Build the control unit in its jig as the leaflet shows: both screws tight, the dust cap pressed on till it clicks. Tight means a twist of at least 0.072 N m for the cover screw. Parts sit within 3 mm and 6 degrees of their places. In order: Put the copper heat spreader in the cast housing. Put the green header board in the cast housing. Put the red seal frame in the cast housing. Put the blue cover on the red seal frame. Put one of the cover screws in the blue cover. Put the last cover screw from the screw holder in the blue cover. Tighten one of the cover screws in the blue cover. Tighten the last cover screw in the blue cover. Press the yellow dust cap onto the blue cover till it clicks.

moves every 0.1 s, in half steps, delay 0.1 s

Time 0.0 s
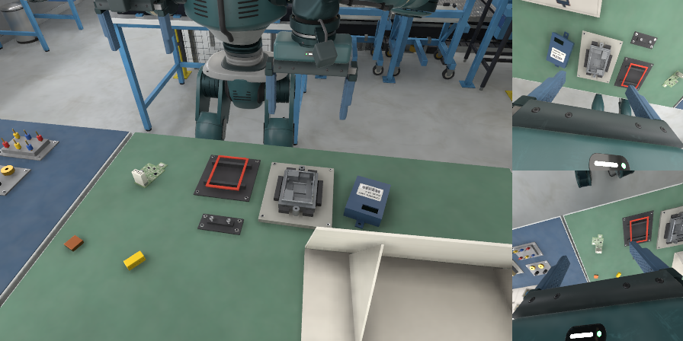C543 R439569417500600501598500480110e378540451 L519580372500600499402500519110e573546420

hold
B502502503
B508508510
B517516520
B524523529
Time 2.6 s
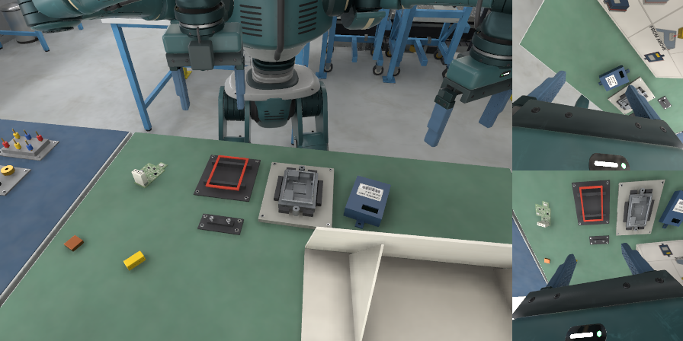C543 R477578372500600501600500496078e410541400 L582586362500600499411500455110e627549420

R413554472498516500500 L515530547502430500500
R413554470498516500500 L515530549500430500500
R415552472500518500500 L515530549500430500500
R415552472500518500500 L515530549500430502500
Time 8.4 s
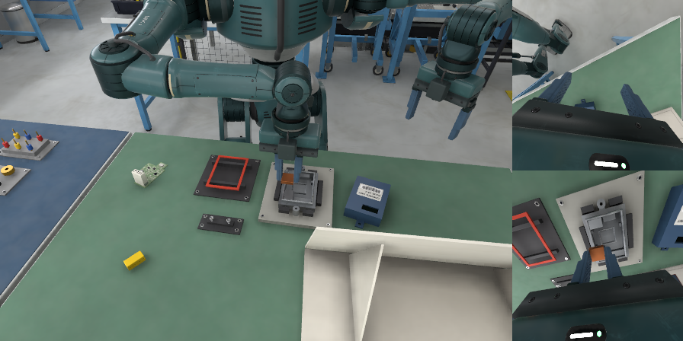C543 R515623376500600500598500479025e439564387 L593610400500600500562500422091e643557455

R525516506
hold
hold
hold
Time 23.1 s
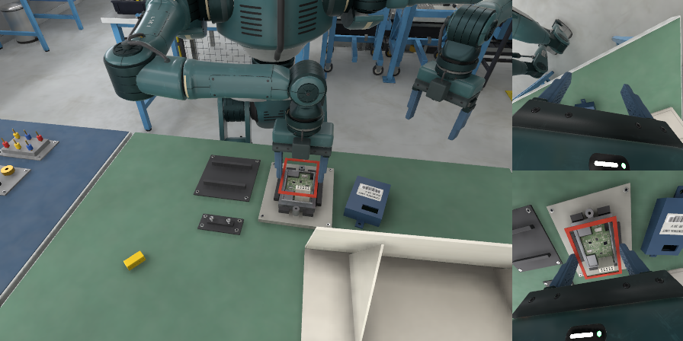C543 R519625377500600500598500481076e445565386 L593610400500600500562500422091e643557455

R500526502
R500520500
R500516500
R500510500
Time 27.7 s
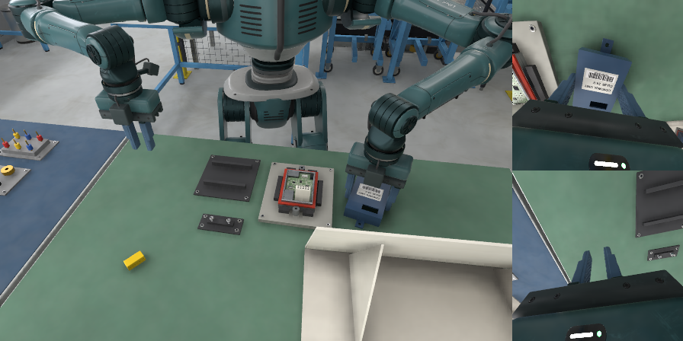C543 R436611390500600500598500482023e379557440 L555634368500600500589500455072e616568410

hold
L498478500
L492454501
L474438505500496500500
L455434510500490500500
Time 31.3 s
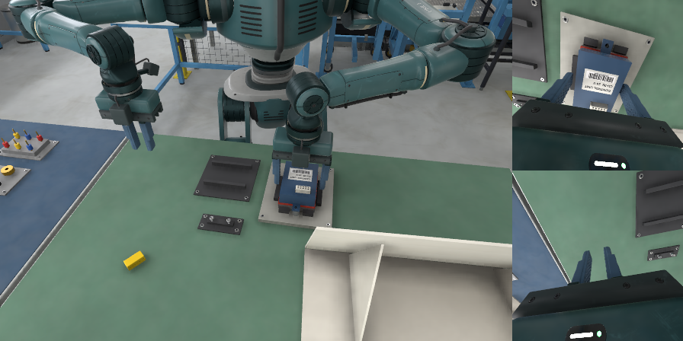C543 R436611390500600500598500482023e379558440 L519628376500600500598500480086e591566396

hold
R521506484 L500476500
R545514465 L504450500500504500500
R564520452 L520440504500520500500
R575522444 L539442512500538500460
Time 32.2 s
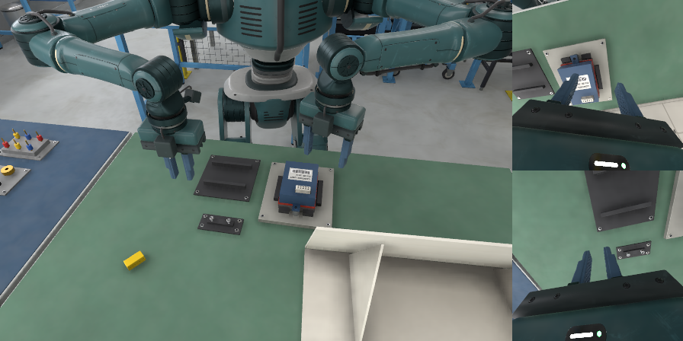C543 R461619372500600500598500482023e394560412 L534613381500600500579500438063e604559401

R579526442 L581496524500570500460
R577528444 L581496524500570500467
R560528456 L581496526500570500500
R539528470 L581496526500570500500e563492566
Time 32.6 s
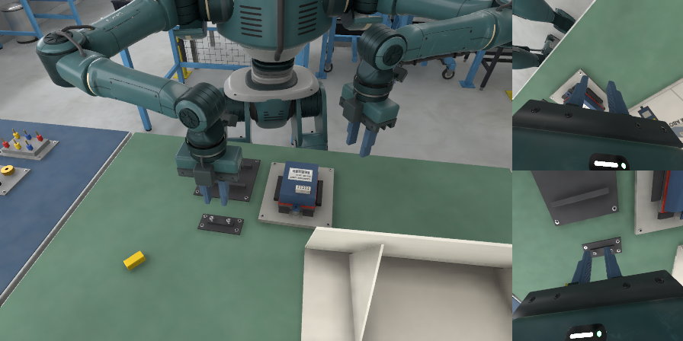C543 R479626359500600500598500482023e414564396 L555612387499600500529500404026e624559417

R519518484 L581496526502570498500e557490569
L581496524502570498500
L581496526500570500500
R500500500500498500500 L581496526500570500500
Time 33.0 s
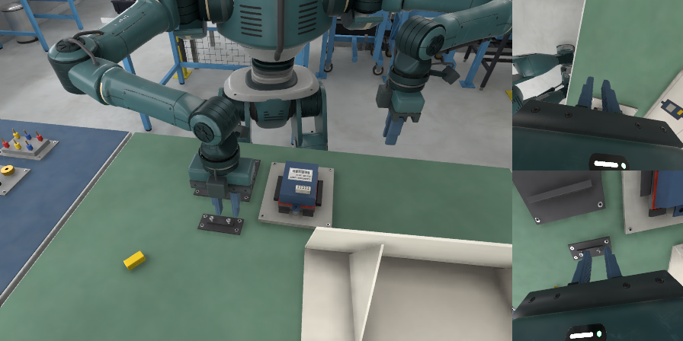C543 R482628357500600500598500482023e417565394 L571611392500600500483500401016e633557429

R500500500 L581496524500570500500
L579496522502568500500
L566496522502554500500
L550498515500538500500
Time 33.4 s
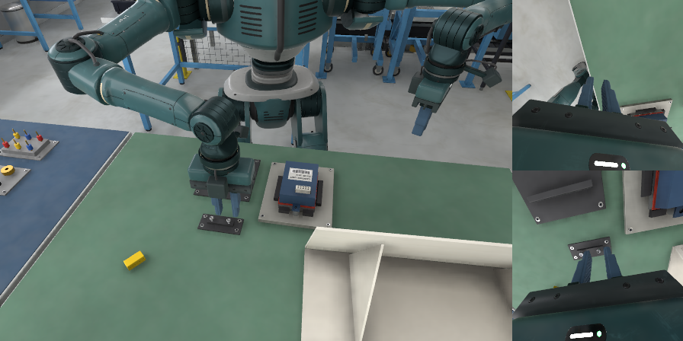C543 R482628357500600500599500483023e417565394 L588611398500600500437500423016e642558448

L527498507500520500500
L508500501500506498500
L500500500
hold
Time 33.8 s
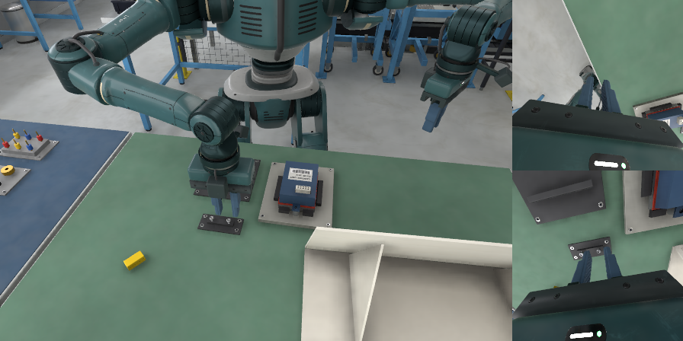C543 R482628357500600500599500483023e417565394 L593610400500600500427500431016e643557455

R500502500
R500510498500502500500
R502520498500504500500
R502524498500504500500
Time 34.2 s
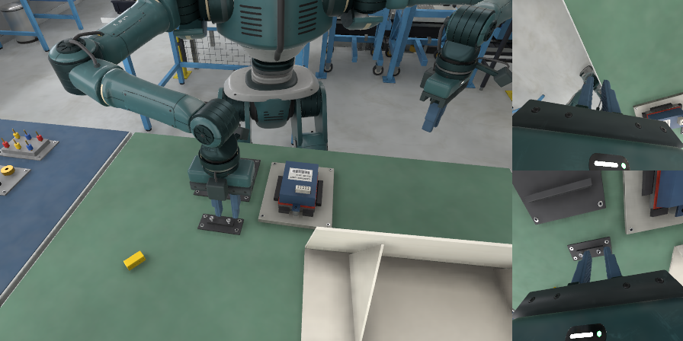C543 R482630357500600500598500482023e417566394 L593610400500600500427500431016e643557455

R500522500
R500514500
hold
hold
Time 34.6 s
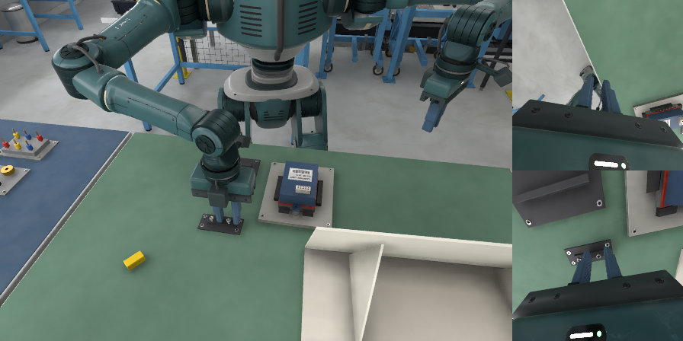C543 R482634357500600500598500480023e417568394 L593610400500600500427500431016e643557455

R500500500500500500476
hold
hold
hold
hold
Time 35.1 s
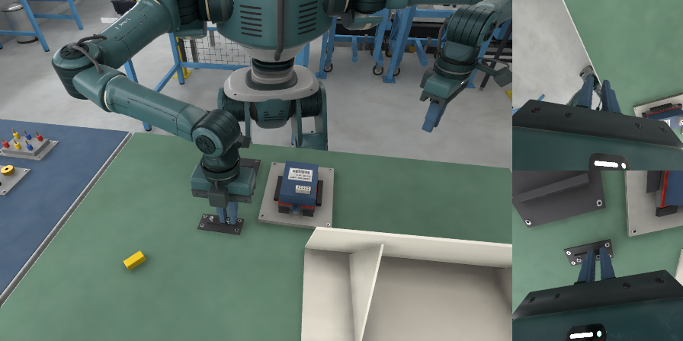C543 R482634357500600500598500481008e417568394 L593610400500600500427500431016e643557455

hold
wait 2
R502472502
R509446505
R526434522
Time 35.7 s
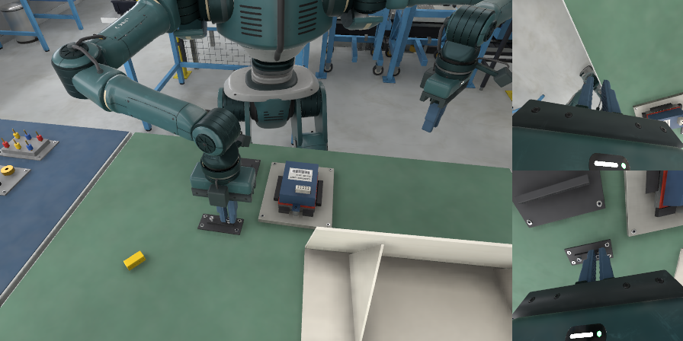C543 R482631357500600500598500481008e417567394 L593610400500600500427500431016e643558455

R548438542
R566456556
R575478565
R579488567
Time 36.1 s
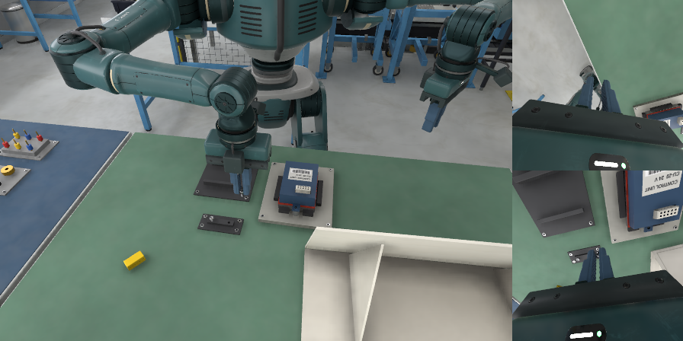C543 R491619365500600500598500481008e421562392 L593610400500600500427500431016e643557455

R579490567
R579490567
R579492569
R575504565
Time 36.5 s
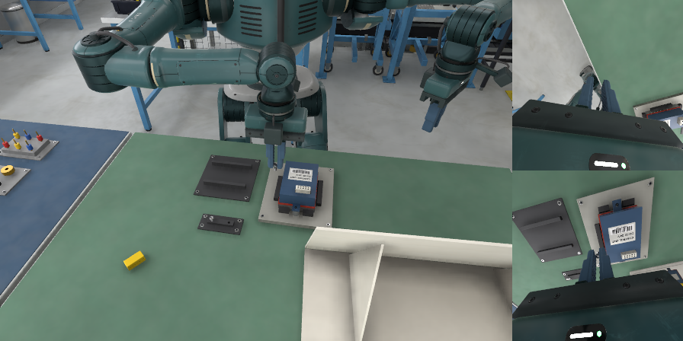C543 R509616381500600500598500480008e434561387 L593610400500600500427500431016e643557455

R566520556
R542538534
R517546514
R502530504
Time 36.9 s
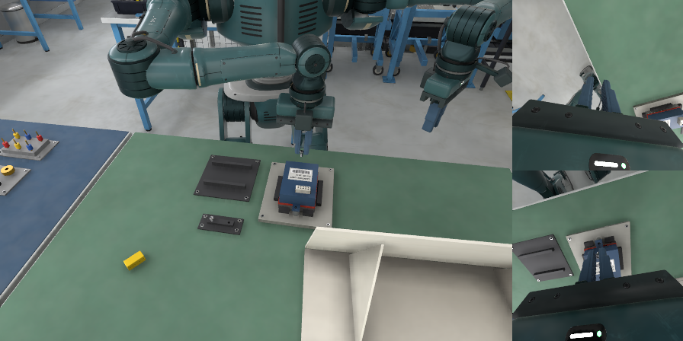C543 R522620393499600500598501480008e447564385 L593610400500600500427500431016e643557455

R500508500
hold
hold
R500510500
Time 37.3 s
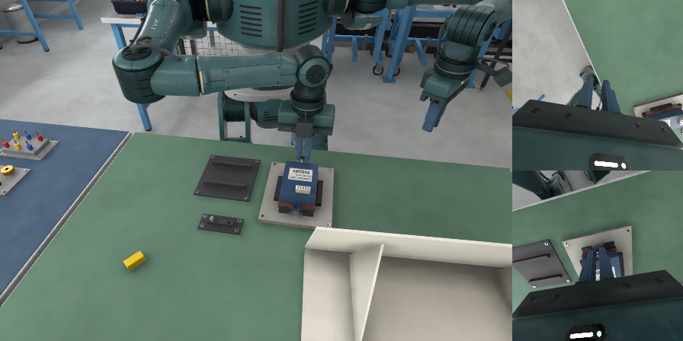C543 R523624393500600500598500480008e448566386 L593610400500600500427500431016e643557455

R500520500
R500520500
R500514500
R500514500
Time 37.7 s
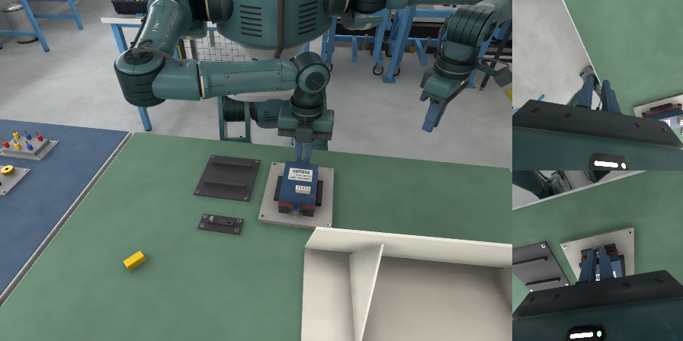C543 R523627393500600500598500481008e448568386 L593610400500600500427500431016e643557455

R500514500
hold
hold
R500502500500500500514
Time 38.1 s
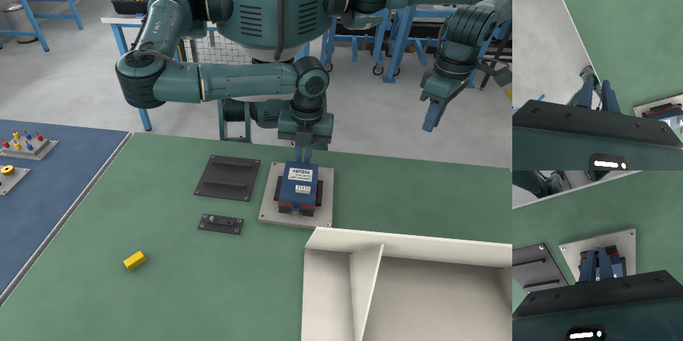C543 R522629393500600500598500481008e448569386 L593610400500600500427500431016e643557455

R500500500500500500507
hold
hold
hold
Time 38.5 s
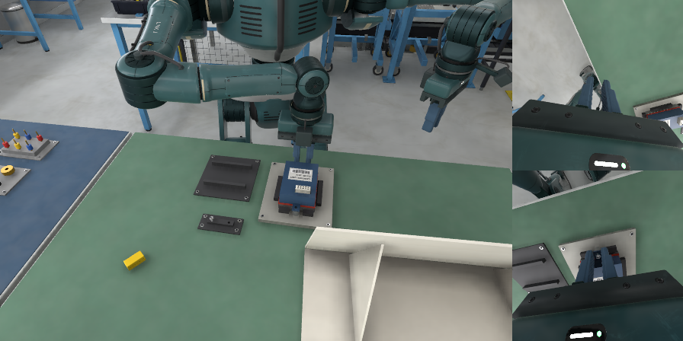C543 R523629393500600500598500481015e448569386 L593610400500600500427500431016e643558455

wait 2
R500474504
R497450506500504500500
R479444494500520500500
R457454476500536500509e454470502
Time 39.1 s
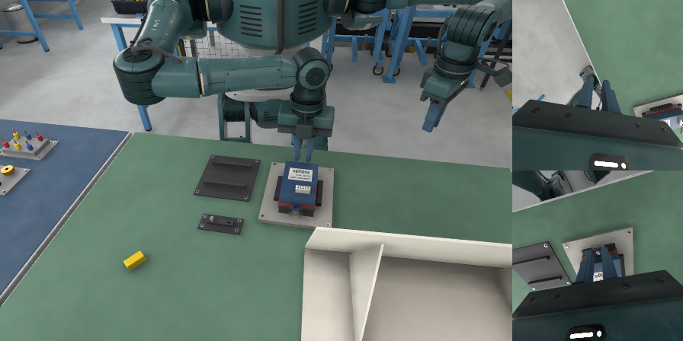C543 R522624394500600500598500479015e447566386 L593610400500600500427500431016e643557455

R438478458500552500500
R429502449500562500500
R426512445500566500500
R424512445500566500500
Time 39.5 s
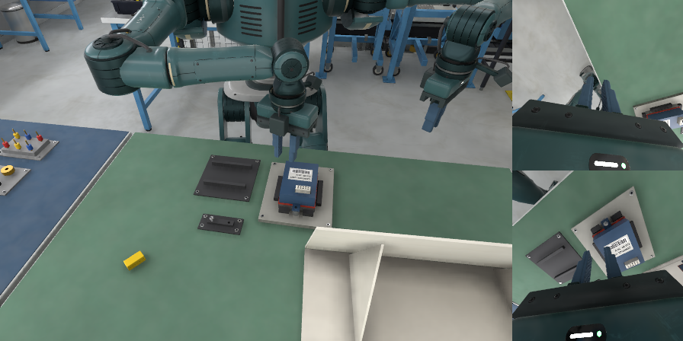C543 R510618386500600500584500445024e435563387 L593610400500600500427500431016e643557455

R424512445500566500500
R426514445500566500500
R426514445500566500500
R426512445500566500500
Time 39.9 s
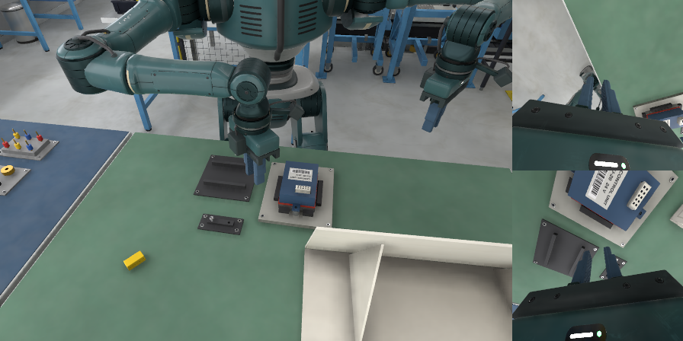C543 R494621373500600500546500411024e421564392 L593610400500600500427500431016e643557455

R426512445500566500500
R431514448498562500500
R448522463498550500500
R470528479500534500500
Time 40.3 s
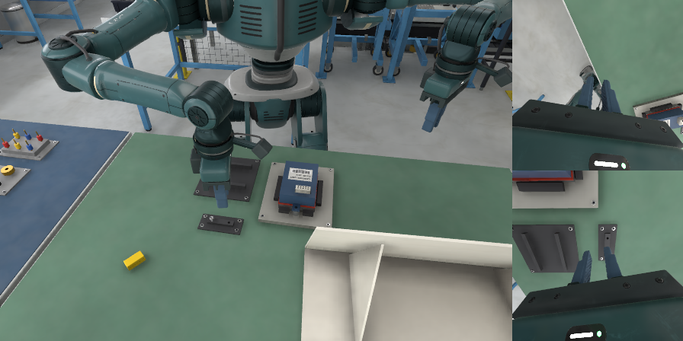C543 R478624361500600500497500400024e412565397 L593610400500600500427500431016e643557455

R487520489500518500500
hold
hold
hold
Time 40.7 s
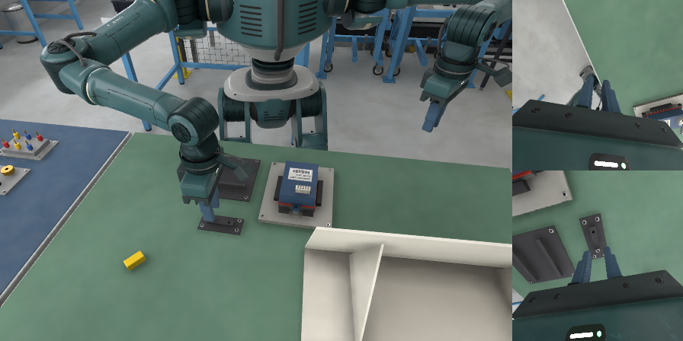C543 R474628358500600500480500402024e411567398 L593610400500600500427500431016e643557455

R500512500
R500522500
R502526500500502500500
R502522500
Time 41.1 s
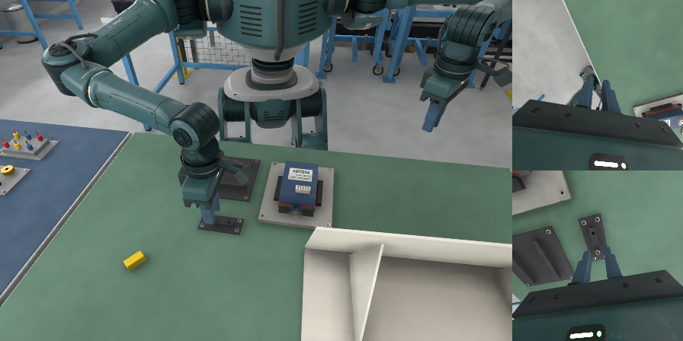C543 R474632358500600500480500402024e411569398 L593610400500600500427500431016e643557455

R500512500500500500500
R500504500
hold
R500500500500500500476
hold
